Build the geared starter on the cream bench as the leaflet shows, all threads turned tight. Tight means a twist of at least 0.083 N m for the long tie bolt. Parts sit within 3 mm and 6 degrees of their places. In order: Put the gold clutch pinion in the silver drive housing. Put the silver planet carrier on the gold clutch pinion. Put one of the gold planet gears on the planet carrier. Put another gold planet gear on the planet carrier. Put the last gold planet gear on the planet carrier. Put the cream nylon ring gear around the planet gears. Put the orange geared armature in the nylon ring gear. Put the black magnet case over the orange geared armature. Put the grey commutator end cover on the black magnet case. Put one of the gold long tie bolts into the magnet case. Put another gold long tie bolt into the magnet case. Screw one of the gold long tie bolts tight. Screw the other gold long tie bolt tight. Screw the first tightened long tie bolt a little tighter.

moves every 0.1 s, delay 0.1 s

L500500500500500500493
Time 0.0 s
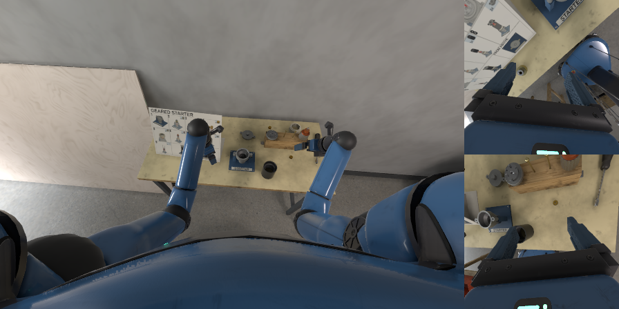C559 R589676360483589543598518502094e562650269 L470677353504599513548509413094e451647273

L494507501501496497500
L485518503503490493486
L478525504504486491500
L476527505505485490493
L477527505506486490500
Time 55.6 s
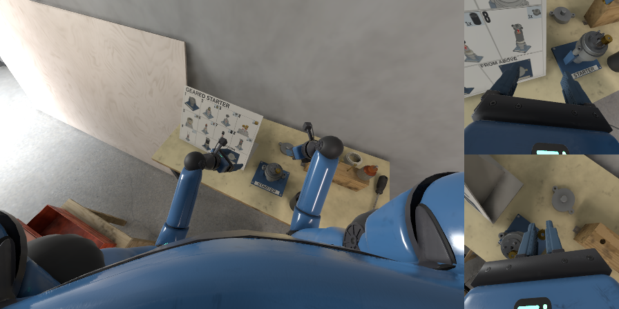C559 R558660344481587546592500539019e552653252 L502667341560567543558500418080e444653244

R457501475500485500500
R473506484500490500500
R491511495
R499508500
hold
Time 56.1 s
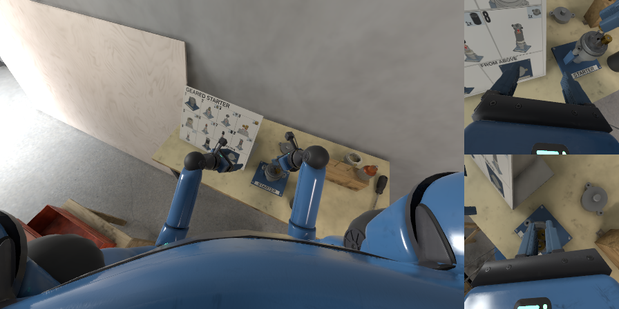C559 R547663337474586543586500552019e550653244 L502667341560567543558500418080e444653244

R500500500
hold
R500500500
R500502500
R501504501
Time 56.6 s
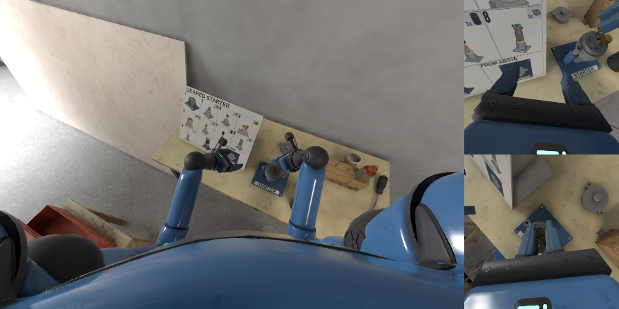C559 R547664337474586543586500552019e550653243 L502667341560567543558500418080e444653244

R501505501
R500504500
R500504500
R500505500
R500505500
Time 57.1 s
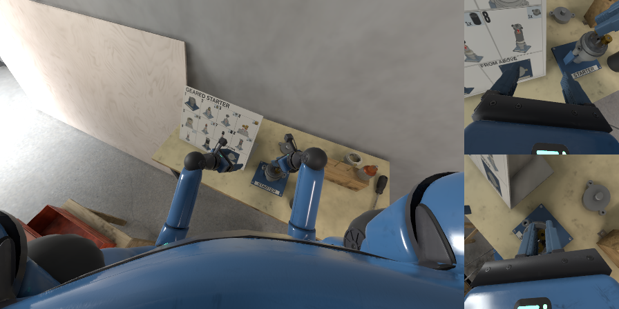C559 R547666337474586543586500552019e550653242 L502667341560567543558500418080e444653244

R500505500
R500504500
R500504500
hold
hold
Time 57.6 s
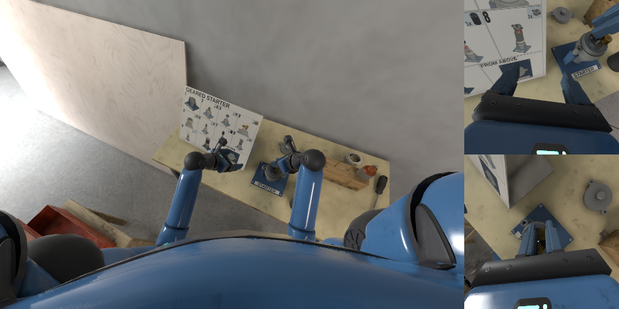C559 R547668337474586544586499552019e550653242 L502667341560567543558500418080e444653244

hold
R500501500
R500500500500500500510
R499500500500500500507
hold
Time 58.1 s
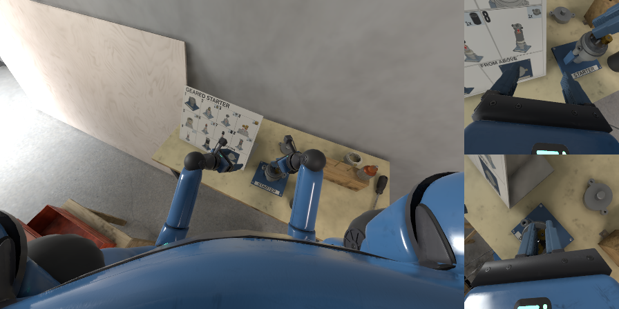C559 R546668337474586543586500552029e550653241 L502667341560567543558500418080e444653244

hold
hold
hold
hold
hold
R501488500
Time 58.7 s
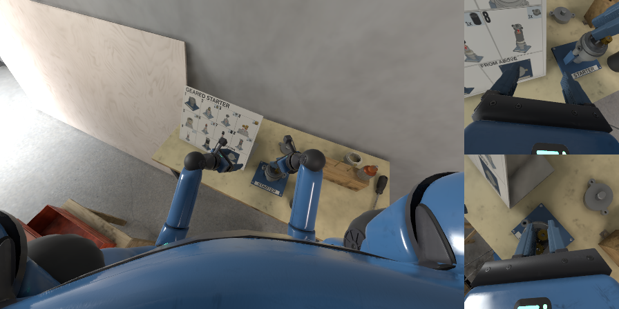C559 R546668337474586543586500552026e550653241 L502667341560567543558500418080e444653244

R501478504500500500504
R500484523501501501500
R500495544501501501507
R501500553501501501500
R502500554502502501511
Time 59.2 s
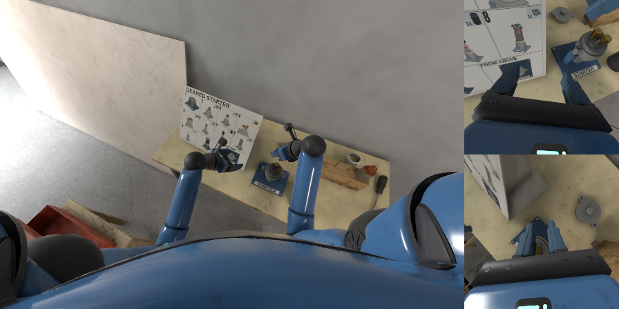C559 R547662353474585545586500551033e552652259 L502667341560567543558500418080e444653244

R502499553503502501500
R501499552503501501504
R500500551502501501500
R499503551502502501503
R497508549503501501500
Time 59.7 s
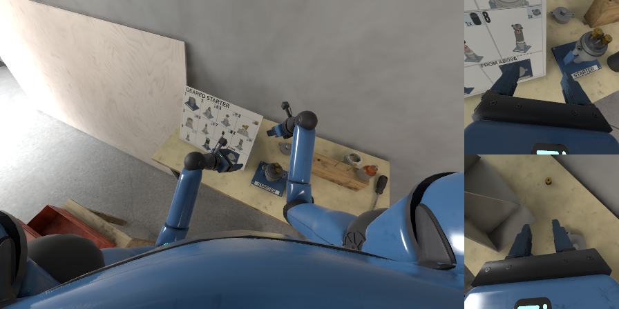C559 R547662383473583549588500548044e555646282 L502667341560567543558500418080e444653244

R494513546503500501500
R490519542503500501500
R487525539504499502500
R484530537504498502500
R481534535504498501500
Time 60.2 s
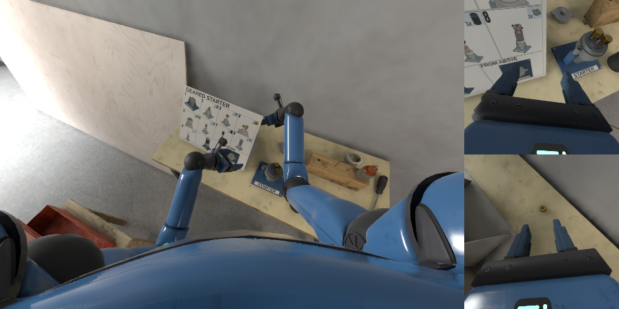C559 R540676408469579553587500550044e554639297 L502667341560567543558500418080e444653244

R481535533503498501500
R482533530503498502500
R489521519
hold
hold
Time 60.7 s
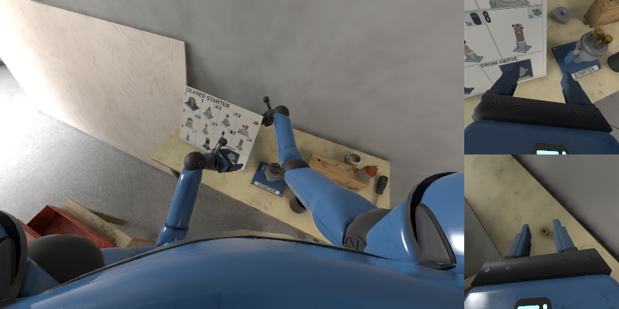C559 R534687419466577554585500552044e552630307 L502667341560567543558500418080e444653243

R500500498
hold
hold
hold
R500501500
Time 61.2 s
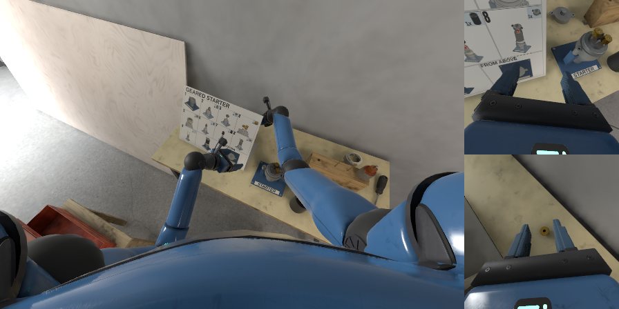C559 R534687419467577555585500552044e552631307 L502667341560567543558500418080e444653243

hold
hold
R499508503
R497516506
R497517505
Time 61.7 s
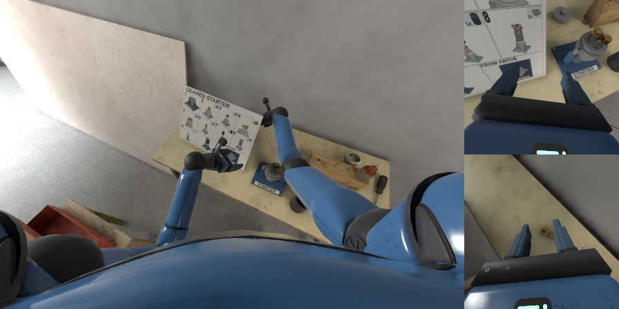C559 R533692420466577555585500552044e552628310 L502667341560567543558500418080e444653244

R499512503
R500506500
hold
hold
R501500499500500500460
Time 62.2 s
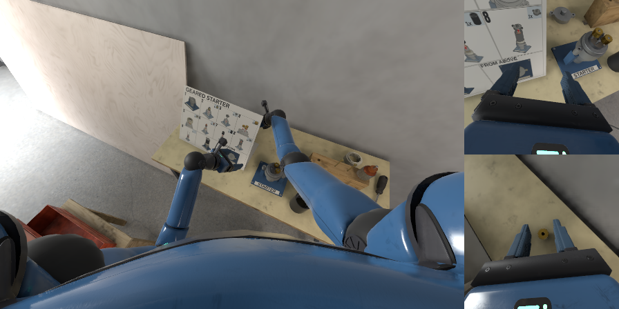C559 R533694421467577555585500552044e552626312 L502667341560567543558500418080e444653244

R500500500500500500460
R500500500500500500460
hold
R500500500500500500463
hold
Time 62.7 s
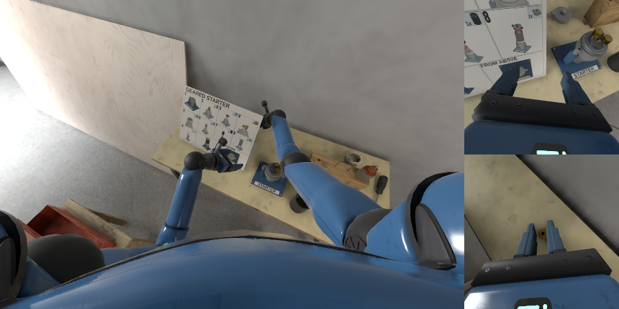C559 R533695421467577555585500552020e552626312 L502667341560567543558500418080e444653244

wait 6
R500499500
hold
hold
R500487500
R500474500
R500462499
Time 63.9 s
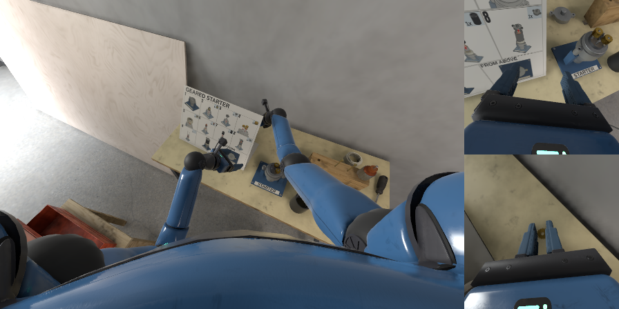C559 R533689421467577555585500552019e552628310 L502667341560567543558500418080e444653243

R500454499
R500450500
R500453500
R500471500
hold
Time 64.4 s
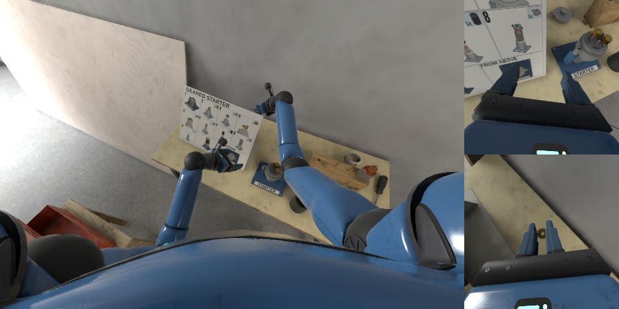C559 R533666420467577555585500552019e552629309 L502667341560567543558500418080e444653244

hold
hold
R500499500
B497497500
B491492500
B484486500
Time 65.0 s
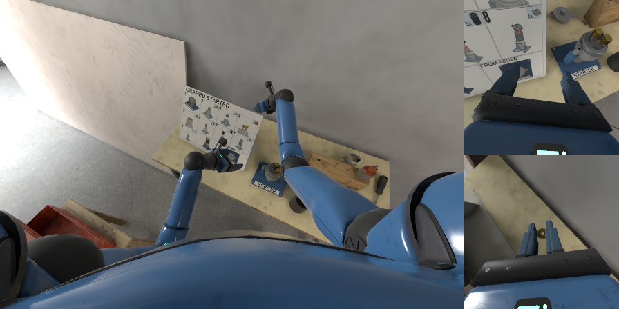C559 R534666420467577555585500552019e553629307 L502667341561567543558500418080e446653242

B479481501
B474476501
R502498498501500500500 B469472500
B465469500
B463467501
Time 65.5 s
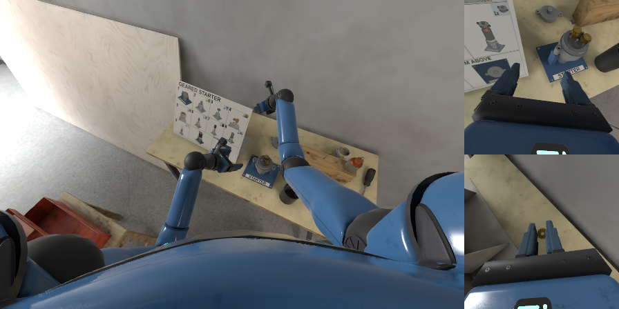C559 R533666420467577555585500552019e554629306 L502667341560567543558500418080e446653241

B462466501
B462466501
B462466501
B464467501
B466470500
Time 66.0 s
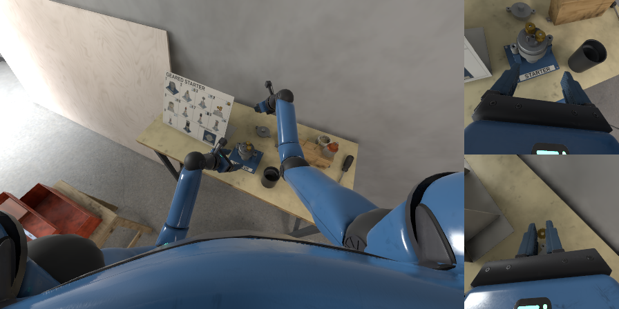C559 R533666421467576555585500552019e553629307 L502667341560567543558500418080e446653242

B470473500
B474477500
B479481501
B485486501
B491492500
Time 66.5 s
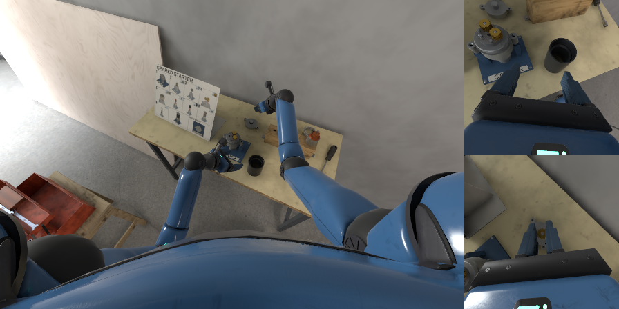C559 R533665421467576555585500552019e551630309 L502667342560567543558500418080e444653244

hold
hold
hold
hold
hold
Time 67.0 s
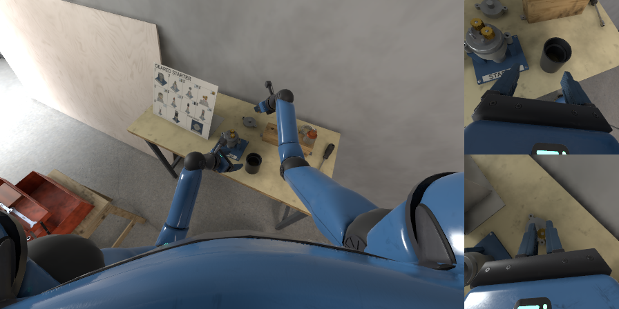C559 R534666420467577555585500552019e552629308 L502667341561567543558500418080e445653243

hold
hold
hold
hold
R488497490500493500500
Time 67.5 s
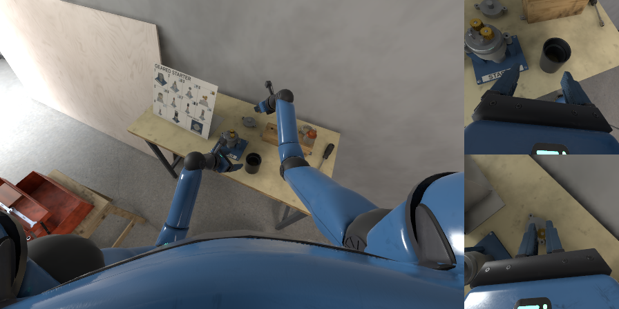C559 R533666421467576555585500552019e552629309 L502667341560567543558500418080e444653244

R477493480500486500500
R474492476500484500500
R475492476500483500500
R474494477499483500500
R474495478499483500500
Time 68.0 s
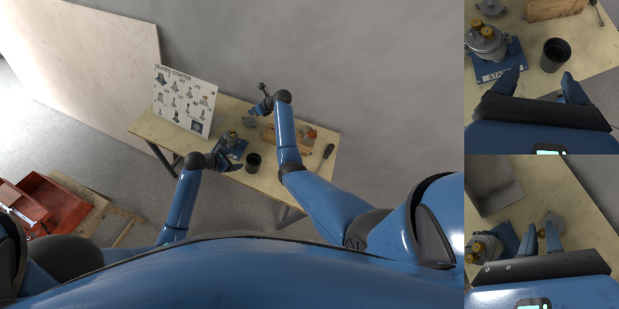C559 R520662409452577543566499575019e549633305 L502667341560567543558500418080e444653244

R475495478500483500500
R476496477500483501500
R476496476500483501500
R476497476499483500500
R476498477499483500500
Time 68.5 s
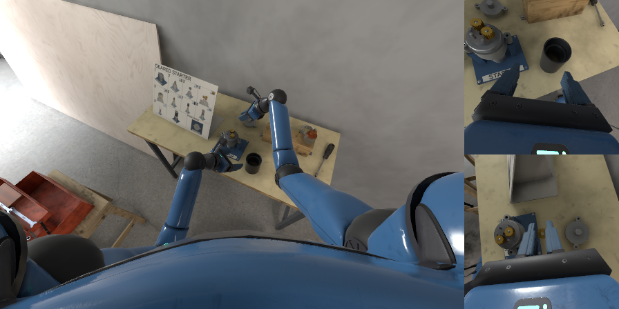C559 R507660397442577527542500591019e546634303 L502667341560567543558500418080e444653244

R476498477500483500500
R476499477500484500500
R476499477500483500500
R477499476499483500500
R479500478499484500500
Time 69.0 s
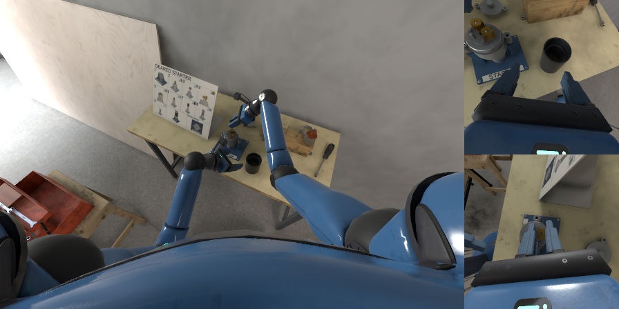C559 R494660384436577507510500599019e542633303 L502667341560567543558500418080e444653244

R488506487500491500500
R496510496500497500500
R500507500
R501502500
hold
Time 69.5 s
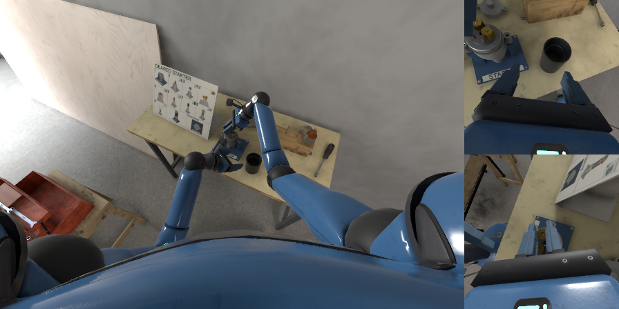C559 R489663379436577499498500600019e541634303 L502667341560567543558500418080e444653243

hold
hold
R501502500
R502504500
R501505500
R500504500
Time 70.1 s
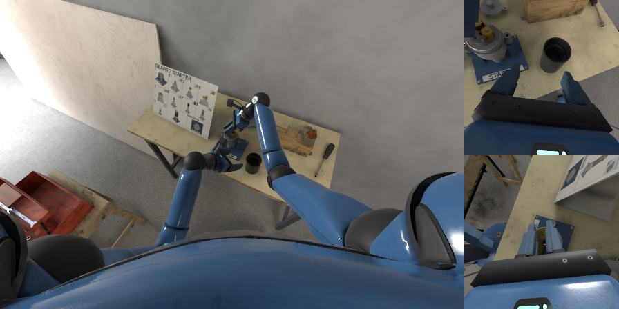C559 R490664379436577499499500600019e541634303 L502667341560567543558500418080e444653244

R500504500
R500505500
R500505500
R500504500
R500504500
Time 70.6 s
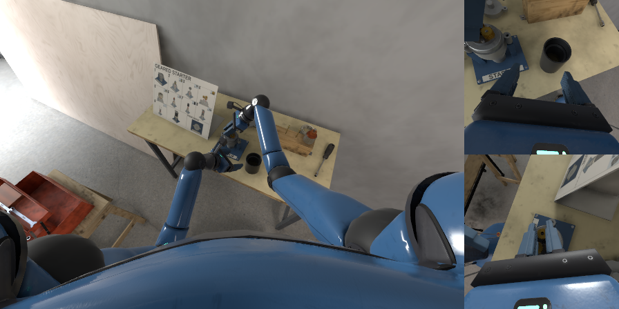C559 R490667379436577499499500600019e541634302 L502667341560567543558500418080e444653244

R500504500
hold
hold
hold
R499502500
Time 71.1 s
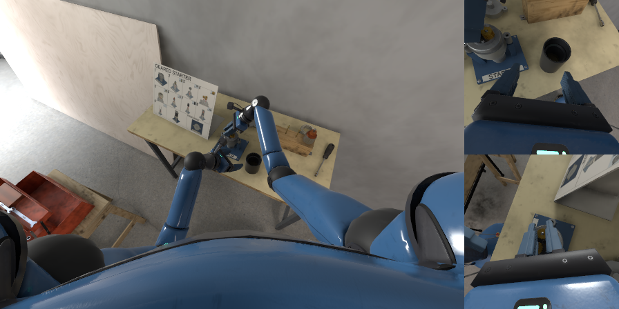C559 R490667380436577499498500600019e541634302 L502667341560567543558500418080e444653244

R499501500500500500510
R499501500500500500507
hold
hold
hold
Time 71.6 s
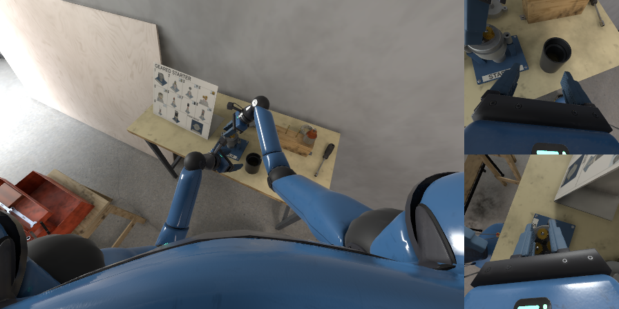C559 R490668379436577499499500600029e541634302 L502667341560567543558500418080e444653243

hold
hold
hold
hold
hold
R500488500
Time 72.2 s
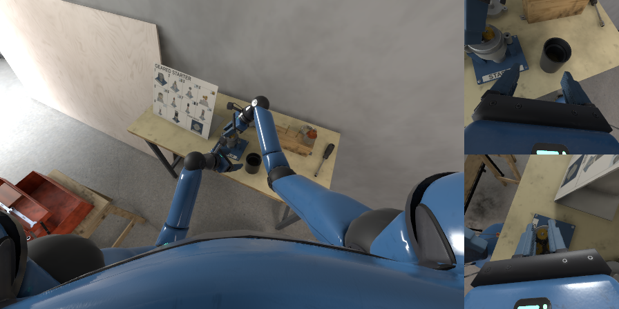C559 R490667379436577499499500600026e541634302 L502667341560567543558500418080e444653244

R503478502500501500500
R520484514500506500500
R538495526500512500500
R546499531500515500500
R547500532500515500500
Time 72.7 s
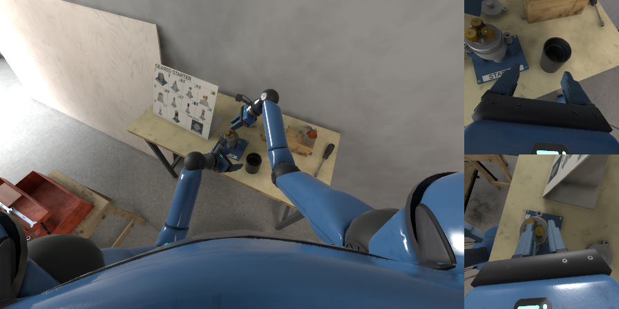C559 R504661389437577509514500599026e547632306 L502667341560567543558500418080e444653244

R548501529500514500500
R549500525500514500512
R550499522500515500500
R551500519500516499524
R553500516500517499500
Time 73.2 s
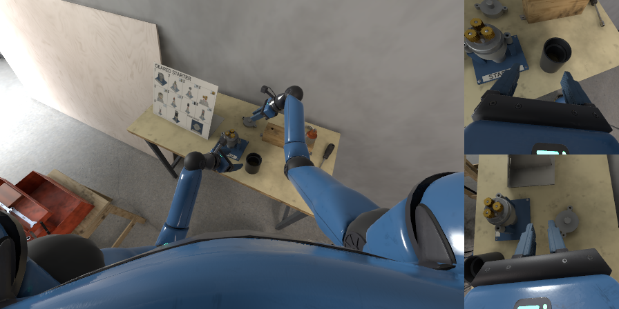C559 R531661403442577526542501591039e557629309 L502667341560567543558500418080e444653244

R554499513501517500523
R555499512501517500500
R555500512500516500512
R555500512500516500500
R555500511500516499511
